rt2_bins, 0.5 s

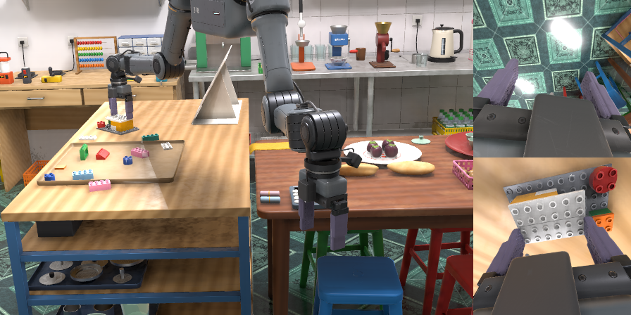R 145 -748 913, 0 0 -100, 36 -93 0, 89. L 203 736 998, 0 0 -100, 0 -100 0, 94. Base. Camera 852 1654 1527, -43 -85 -31, -89 46 -3

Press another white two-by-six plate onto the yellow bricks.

0 129 127 132 129 128 128 0 128 128 128 128 128 128 0 128 128 128
